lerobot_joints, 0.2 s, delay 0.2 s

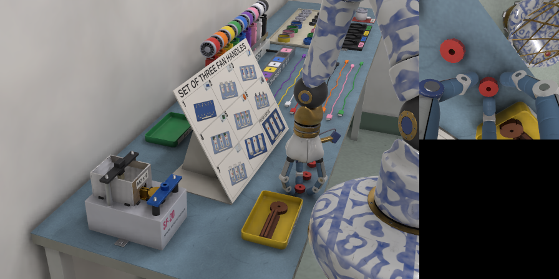R joints 53 41 11 131 -38 11 -117, 303 -224 17, 0 0 -100, -35 94 0, 33, tips 0 -25 147, 21 12 146, -22 13 146. Torso joints 588. Base. Camera 122 797 714, 33 -81 -49, -92 -38 0
{"j1.pos": 52.7, "j2.pos": 40.8, "j3.pos": 10.9, "j4.pos": 131.0, "j5.pos": -37.9, "j6.pos": 11.4, "j7.pos": -117.2, "grip.pos": 23, "thumb_x.pos": 0.0, "thumb_y.pos": -24.5, "thumb_z.pos": 147.1, "index_x.pos": 20.8, "index_y.pos": 12.5, "index_z.pos": 146.4, "middle_x.pos": -21.7, "middle_y.pos": 12.6, "middle_z.pos": 146.5, "t1.pos": 588.2, "forward.pos": 0.0, "left.pos": 0.0, "turn_left.pos": 0.0}

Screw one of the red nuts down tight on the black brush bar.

{"j1.pos": 52.7, "j2.pos": 40.7, "j3.pos": 10.8, "j4.pos": 131.0, "j5.pos": -37.9, "j6.pos": 11.3, "j7.pos": -117.2, "grip.pos": 16, "thumb_x.pos": 0.0, "thumb_y.pos": -17.2, "thumb_z.pos": 146.7, "index_x.pos": 16.8, "index_y.pos": 9.5, "index_z.pos": 146.4, "middle_x.pos": -17.7, "middle_y.pos": 10.6, "middle_z.pos": 146.5, "t1.pos": 588.2, "forward.pos": 0.0, "left.pos": 0.0, "turn_left.pos": 0.0}
